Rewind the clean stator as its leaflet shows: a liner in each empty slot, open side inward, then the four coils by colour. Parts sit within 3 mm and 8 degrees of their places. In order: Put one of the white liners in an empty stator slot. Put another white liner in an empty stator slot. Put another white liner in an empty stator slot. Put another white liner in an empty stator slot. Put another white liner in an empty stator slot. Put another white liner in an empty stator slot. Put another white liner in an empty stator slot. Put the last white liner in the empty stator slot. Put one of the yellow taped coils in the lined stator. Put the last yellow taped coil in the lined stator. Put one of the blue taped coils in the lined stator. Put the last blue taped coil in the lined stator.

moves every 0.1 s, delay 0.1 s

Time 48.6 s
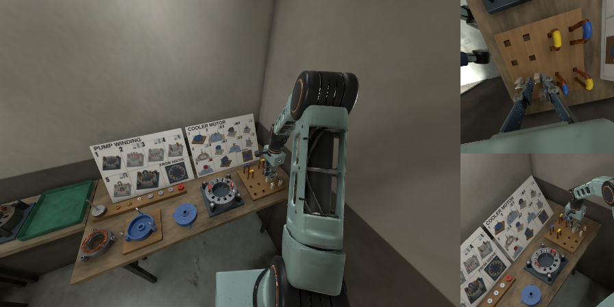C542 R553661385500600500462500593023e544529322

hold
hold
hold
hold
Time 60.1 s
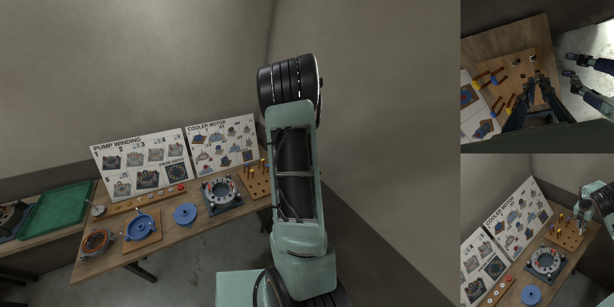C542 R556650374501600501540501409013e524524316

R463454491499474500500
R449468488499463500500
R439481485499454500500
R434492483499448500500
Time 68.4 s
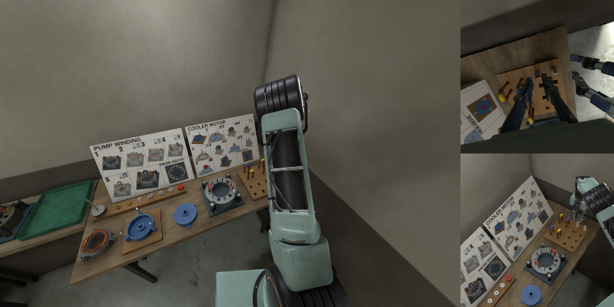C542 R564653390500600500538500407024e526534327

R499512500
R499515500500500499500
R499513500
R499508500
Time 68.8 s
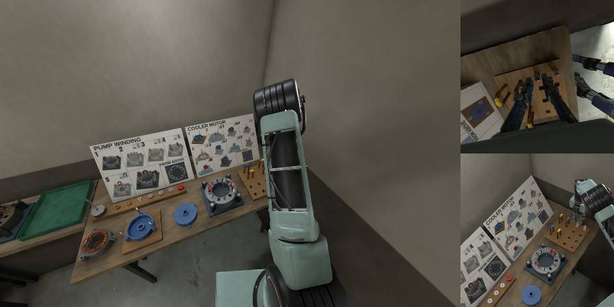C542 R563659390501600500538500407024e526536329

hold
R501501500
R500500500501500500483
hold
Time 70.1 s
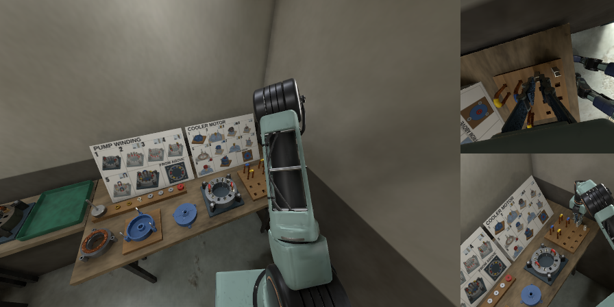C542 R563658390501600501538500407013e526536329

R493455496499491500500
R483451491499481500500
R473453487499469500500
R460465480500457501500
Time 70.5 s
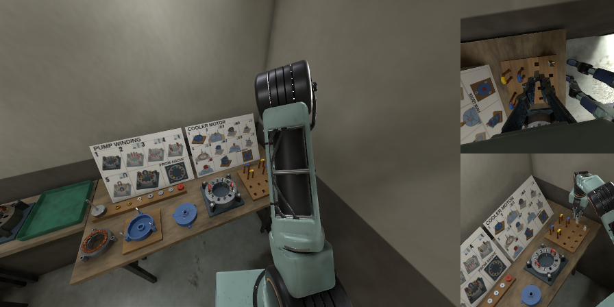C542 R558639387501600501556500417013e525527320

R450479474499449501500
R443492470499445500500
R439498468499444500500e492483469
R438500467499444501500e492486472
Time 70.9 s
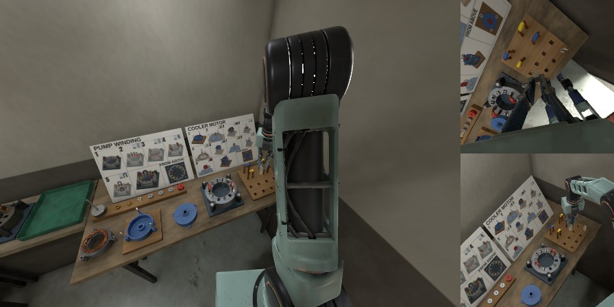C542 R536631376500600501598500478013e523515304

R438500468499444501500
R440502469499445501500
R441505469499445501500
R446512471499447501500
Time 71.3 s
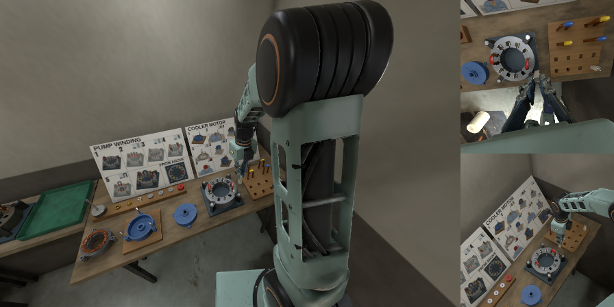C542 R509632362499600500581500558013e520510293

R451519474499449501500
R463523481499459501500
R473523485500469501500
R486516492500483501500
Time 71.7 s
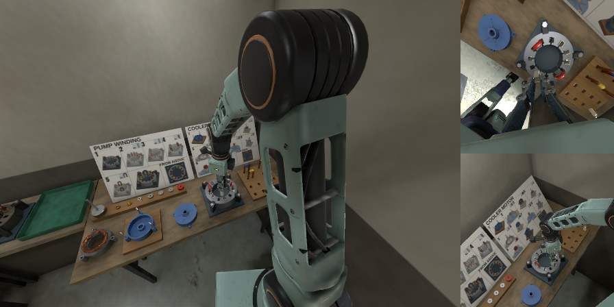C542 R490640352500600498525502597013e516510293

R494509497500493501500
R498505499
R500502500
R501501500500500500500
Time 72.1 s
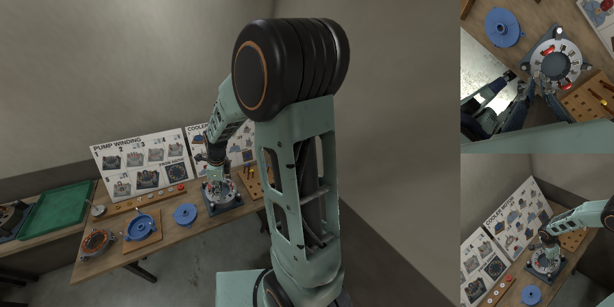C542 R487644351499600499514502599013e515512295

hold
R500500500
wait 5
R500501500
R500503500
R500505500
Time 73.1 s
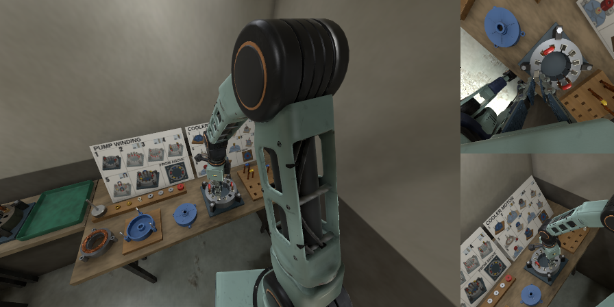C542 R488645351499600499514502599013e515512296

R500506500
R500506500
R500505500
R500505500
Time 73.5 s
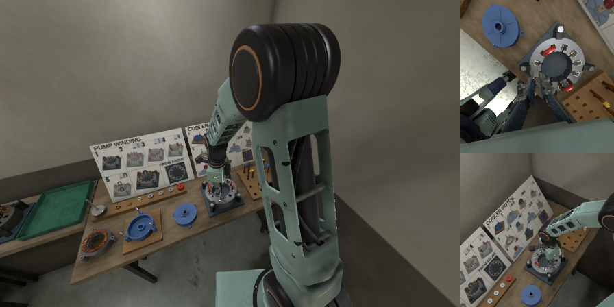C542 R488647351499600498514502599013e514513297

R500505500
R500505500
R500505500
R500506500
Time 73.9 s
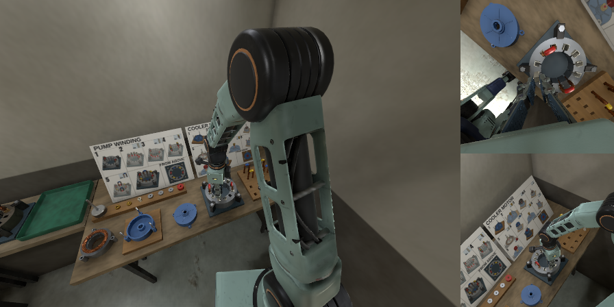C542 R488649351499600498514502599013e513513298

R500506500
R500505500
R500505500
R500505500
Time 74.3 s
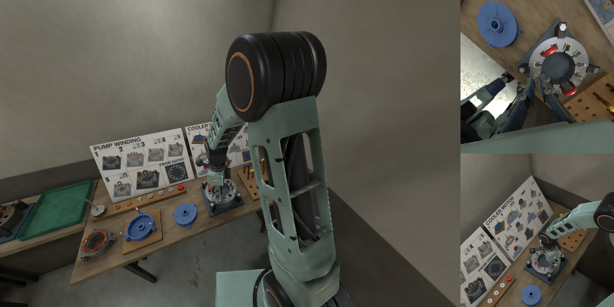C542 R488652351499600498514502599013e513514300

R499505501
R500506500
R500506500
R500505500
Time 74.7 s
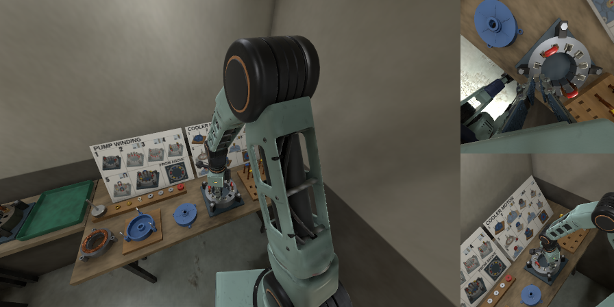C542 R488654351499600499514502599013e512515302

R500505500
R500505500
R500505500
R500503500
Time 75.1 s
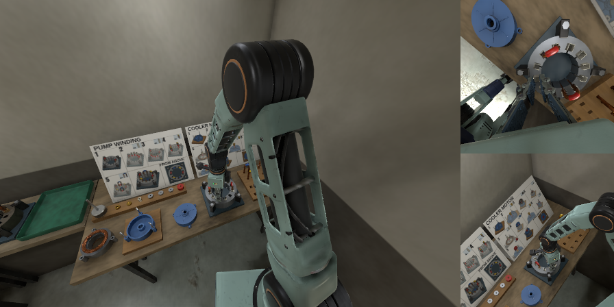C542 R488656351499600499514502599013e511517303

R500502500
hold
hold
hold
R500500500500500500515
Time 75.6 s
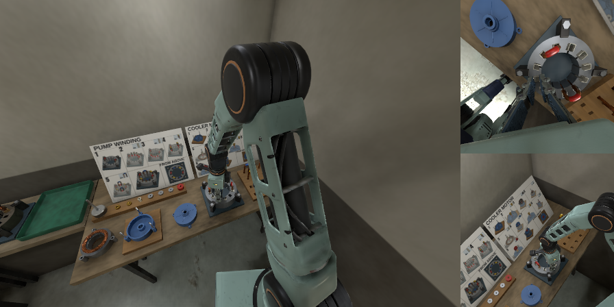C542 R488657351499600499514502599013e511517304

R500500500500500500510
hold
hold
R500495500
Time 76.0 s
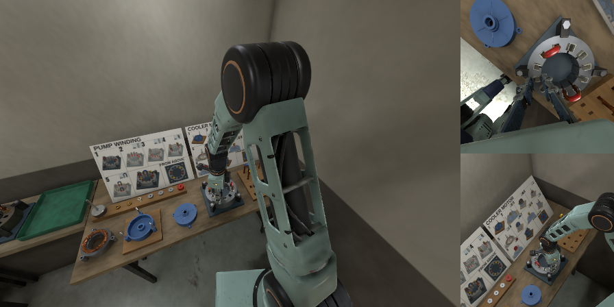C542 R488657351499600499514502599024e511517304

R500488500
R504480501
R510472504500499500500
R522473508500497500500
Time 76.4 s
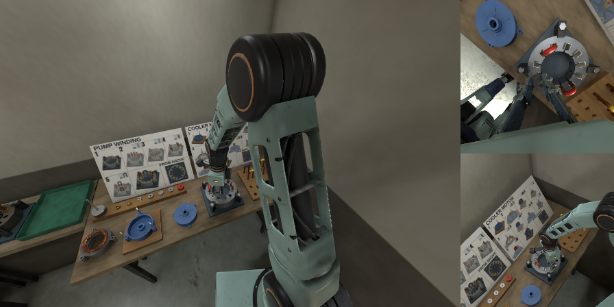C542 R489651351499600499514501599024e513515301

R536484513500494500500
R549494518500492500500
R559499522500490499500
R563500522500488499500e520503511
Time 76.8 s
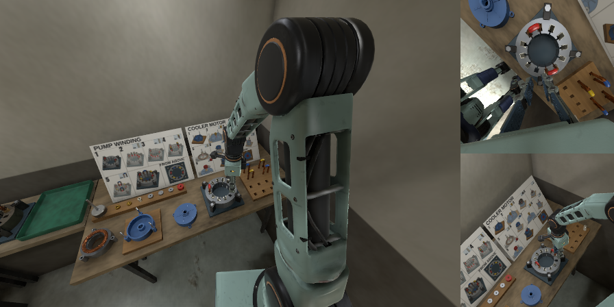C542 R506644357499600499504501600024e521512298

R564501522500486500500e522505512
R565500523501484500500
R566500524501484499500
R565503523501486499500
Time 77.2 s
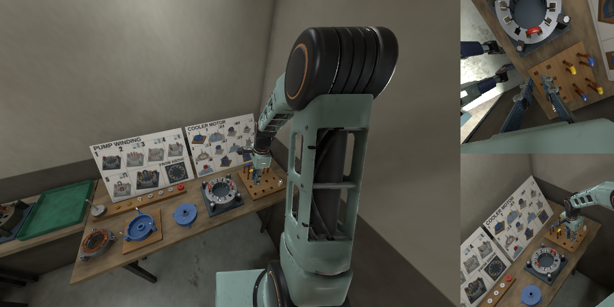C542 R534644367499600499482501598024e532513303

R563508523501488499500
R558513521501490500500
R548519517501492500500
R534518512501495499500
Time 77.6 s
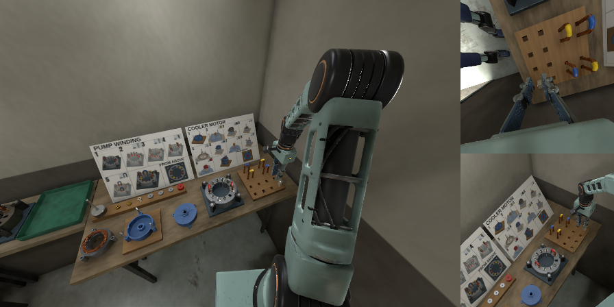C542 R561649376499600499466500594024e545520311

R519512508
R508506504501499499500
R502502501
hold
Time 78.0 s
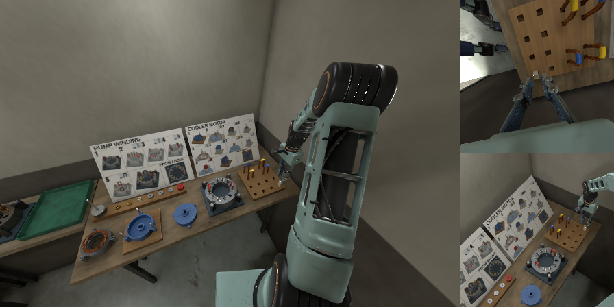C542 R569653379500600500462500593024e551525316

hold
hold
hold
R501503499
R502507499
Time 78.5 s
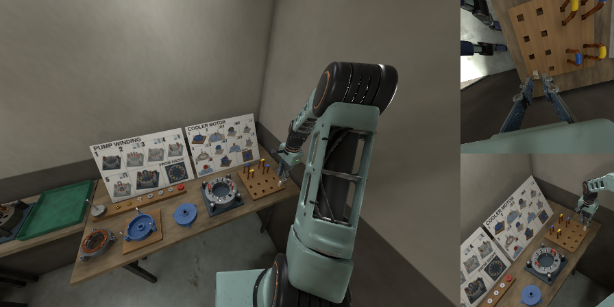C542 R569653379500600500462500593024e551525315

R502512498
R501514499
R500513499
R500509500
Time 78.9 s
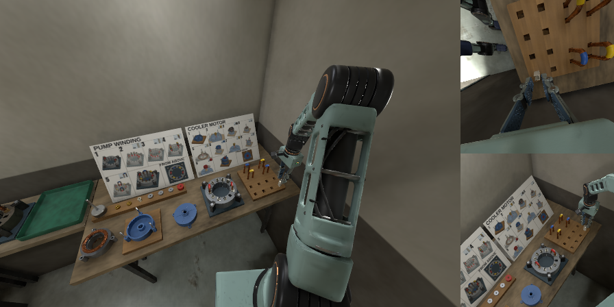C542 R570658378500600500462500593024e552527317

hold
hold
R500500500500500499483
hold
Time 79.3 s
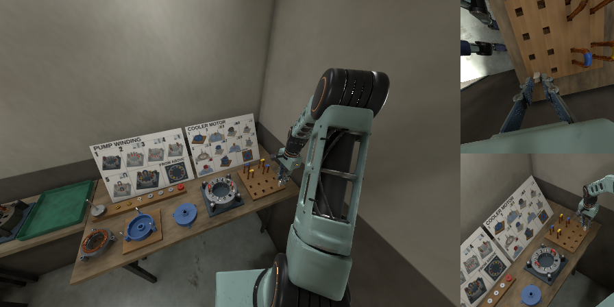C542 R570660378500600500462500593024e552528318

R500500500
hold
hold
hold
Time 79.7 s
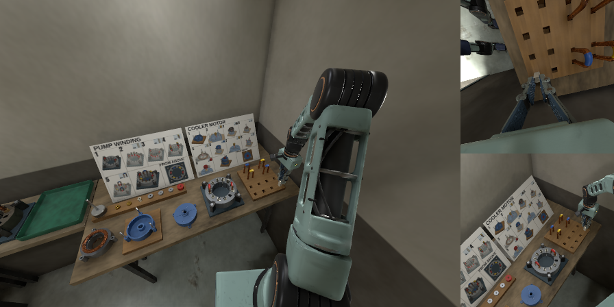C542 R570660378501600500462501593014e552528319

hold
hold
R500492500
R500482500500501500500
R498468499500504500500
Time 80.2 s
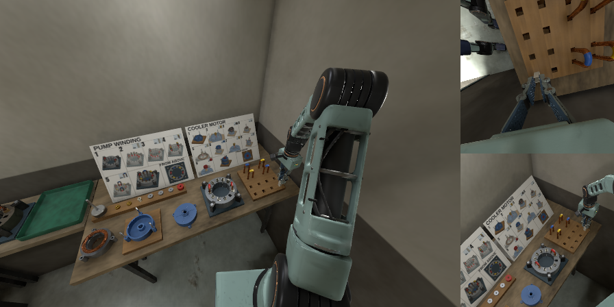C542 R570659378501600500462500593013e552527318

R494456498500508500500e486479479
R487452495500518500500e480478477
R478455493500530500500
R468470489499542500500
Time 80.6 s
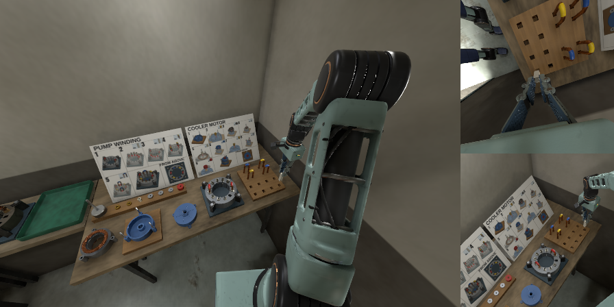C542 R567642377501600501477499597013e546519309

R458483486498551501500
R449493483499554501500
R442498481499555500500
R439500479499555500500
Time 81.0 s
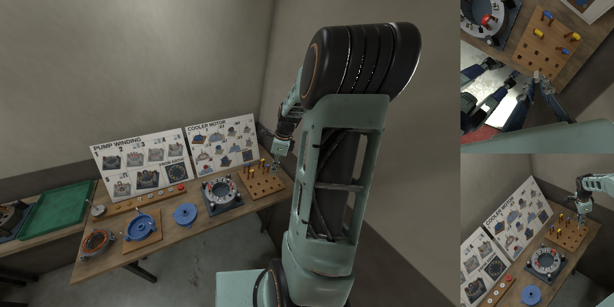C542 R549632372500600500546500589013e534512300

R439501479499553501500
R441501480500553501500
R444500481500554500500
R450502483499554501500
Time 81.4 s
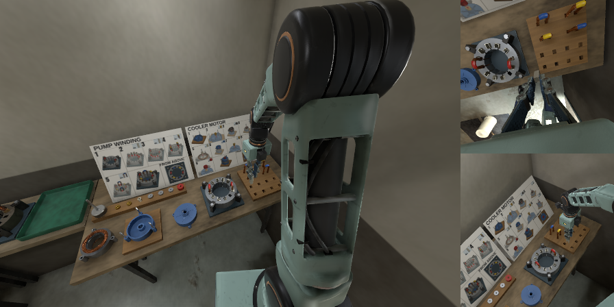C542 R523632363500600500596500529013e523509293

R458504486499552501500
R467512489500545501500
R477519492500533500500e481505503
R486521495500521501500
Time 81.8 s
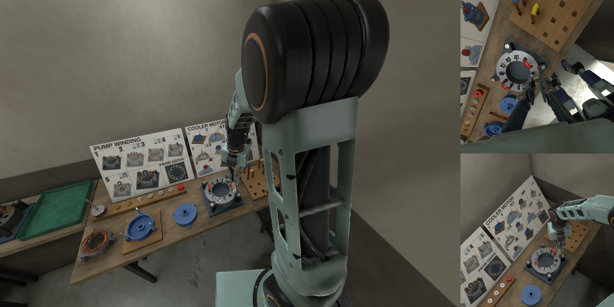C542 R504635357500600500590500456013e515509290

R493520498500510501500
R499514499500504500500
R500508500
R500504500
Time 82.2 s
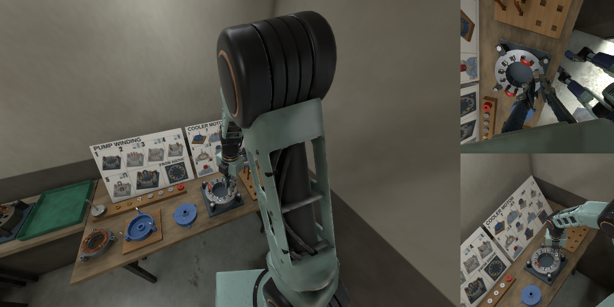C542 R500643355499600500579500438013e510512293

hold
hold
R500500500
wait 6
R500501501
R500503502
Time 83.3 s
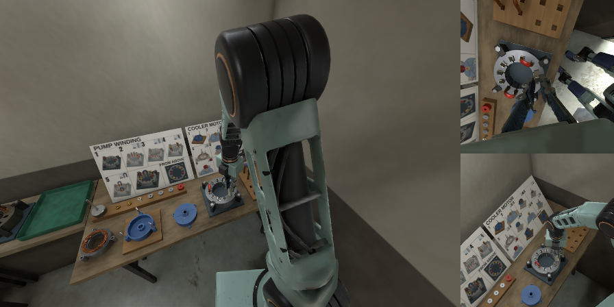C542 R500644355499600500579500438013e510512294

R500504501
R500505500
R500505500
R500506500
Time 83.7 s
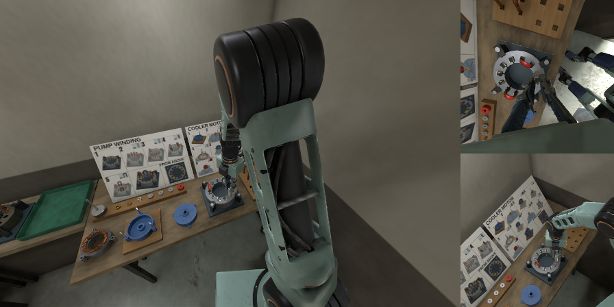C542 R500646356500600500579500438013e509513295

R500506500
R500505500
R500505500
R500506500
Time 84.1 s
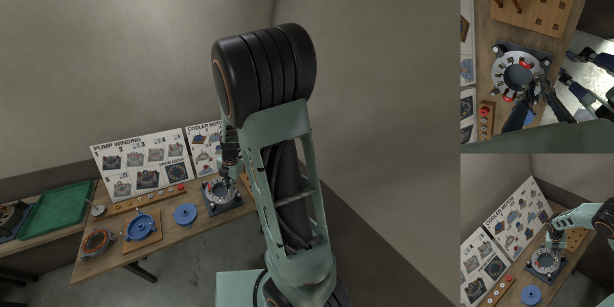C542 R500648356500600500579500438013e508514296

R500506500
R500505500
R500505500
R500506500
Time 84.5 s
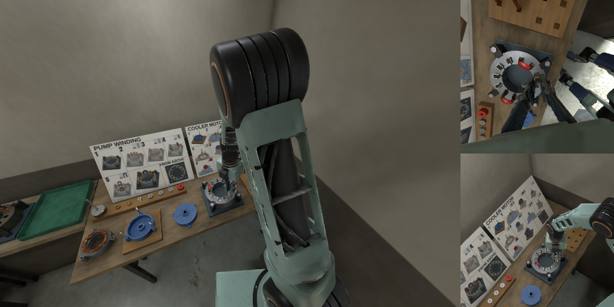C542 R500651356500600500579500438013e508515298

R500506500
R500505500
R500505500
R500506500
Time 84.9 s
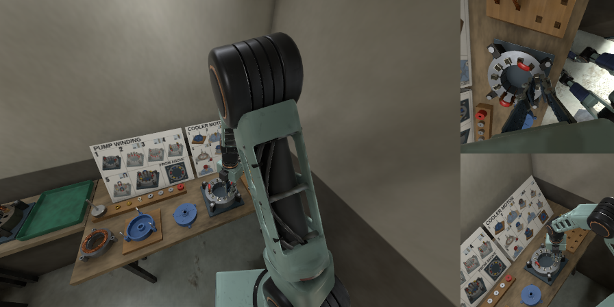C542 R500653356500600500579500438013e507516300

R500506500
R500505500
R500505500
R500505500
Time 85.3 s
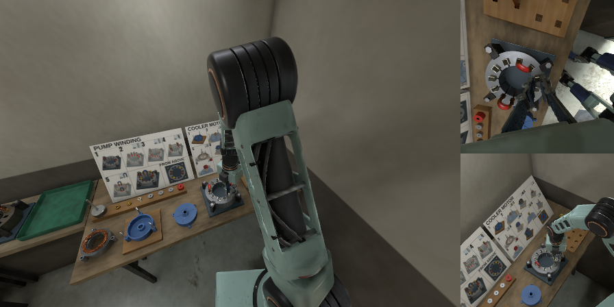C542 R500656356500600500579500438013e506517301

R500504500
hold
hold
R500500500500500500514
